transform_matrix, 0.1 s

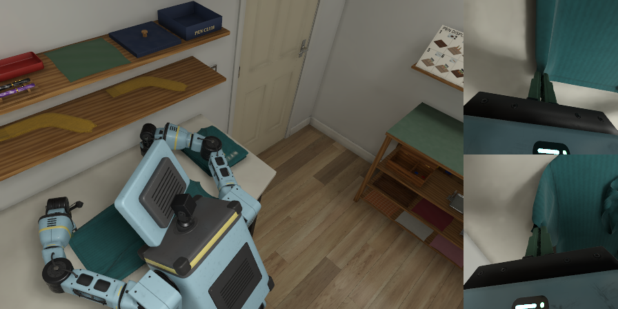R 617 -296 125, 0 1 -100, -98 18 0, 3. L 634 202 51, 0 1 -100, -98 20 0, 4. Base. Camera -365 554 1456, 37 -62 -70, -81 -57 8
right matrix: -0.183 -0.983 0.003 0.617 -0.983 0.183 0.007 -0.296 -0.007 -0.002 -1.000 0.125; gripper: 0.003
left matrix: -0.196 -0.981 -0.001 0.634 -0.981 0.196 0.007 0.202 -0.006 0.003 -1.000 0.051; gripper: 0.004
base: 0.000 0.000 0.000

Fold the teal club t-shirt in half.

right matrix: -0.184 -0.983 -0.002 0.591 -0.983 0.184 0.008 -0.292 -0.007 0.003 -1.000 0.140; gripper: 0.006
left matrix: -0.196 -0.981 0.002 0.626 -0.981 0.196 -0.001 0.203 0.001 -0.002 -1.000 0.055; gripper: 0.000
